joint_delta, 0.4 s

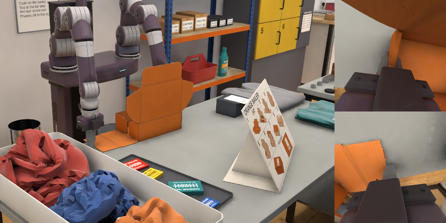R joints 20 37 33 93 -1 17 -14, 408 -314 12, 0 0 -100, -8 -100 0, 0. L joints -15 11 78 66 -47 5 57, 464 92 21, 36 -3 -93, -8 -100 0, 14. Torso joints 715. Base. Camera 1692 -1249 731, -64 68 -34, 72 69 3

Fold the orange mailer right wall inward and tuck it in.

R503481496511548515452501 L501486554453482498513498 B500500500
